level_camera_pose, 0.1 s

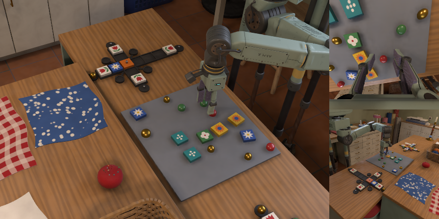R 185 989 973, -1 100 0, -30 0 95, 48. Camera 1054, 4 73 69, 100 -5 0
R546747493499600500470500595048

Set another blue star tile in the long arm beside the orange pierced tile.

R558747485500600500473500596048
